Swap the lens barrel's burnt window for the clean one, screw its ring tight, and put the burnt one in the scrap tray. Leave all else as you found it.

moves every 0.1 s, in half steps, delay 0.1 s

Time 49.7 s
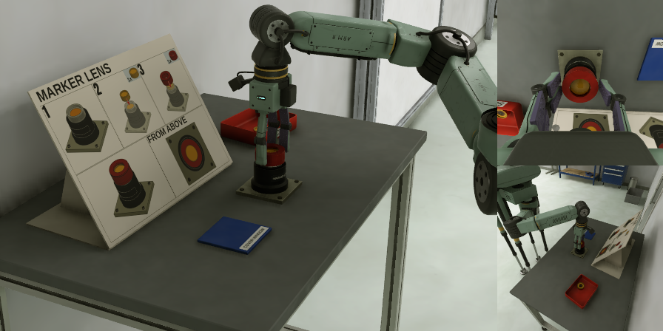C525 R510664621500600500463500407065e596623639

R500502500500396500500e502494498
R500500500500396500500
R500498500500396500500e502498500
R500500500500394500500e500494498
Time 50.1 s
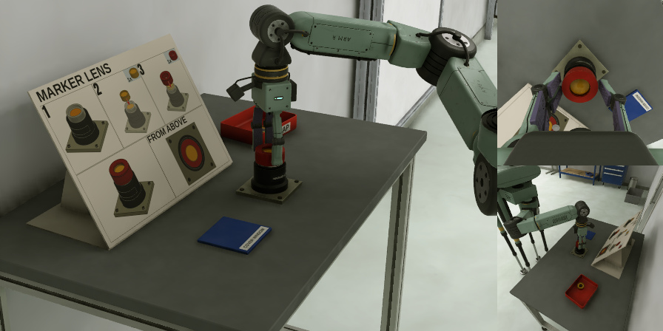C525 R510664621500600500540500408065e596624639

R500500500500396500500
R500500500500396500500e502496500
R500502502500396500500
R500500500500396500500e502504502
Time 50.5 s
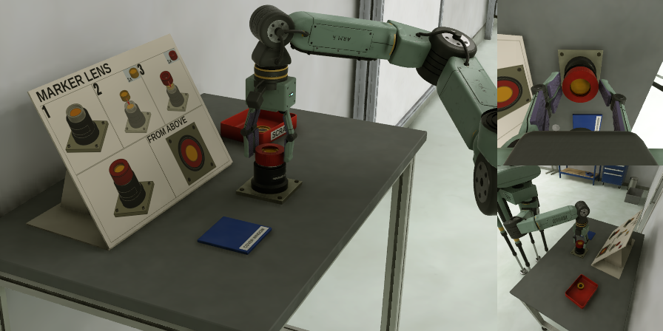C525 R510664621500600500593500464065e596623639

R500500500500396500500e502492498
R500500500500396500500
R500498500500396500500e502498500
R500500500500394500500e502492498
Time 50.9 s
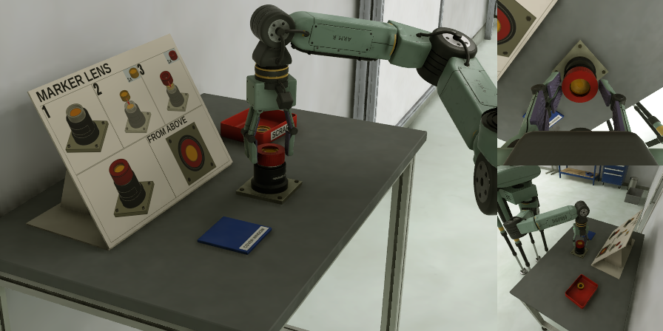C525 R510664621500600500592500540065e596624639

R500500500500396500500
R500500500500396500500e495514503
R500500500500404500460e502494498
R500500500502436500460
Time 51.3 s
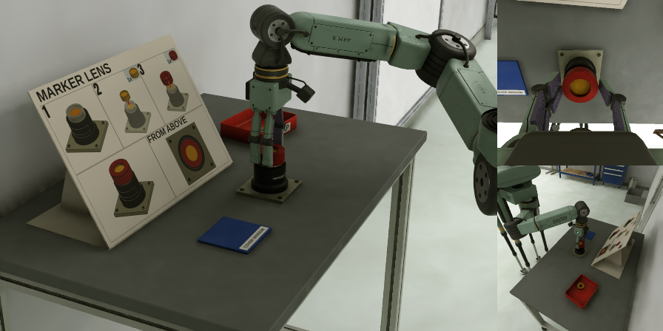C525 R510664621500600500537500593065e596625639

R500500500502480500460
R500500500500540500460
R500502500500586500490
R500502500500606500490e510464490
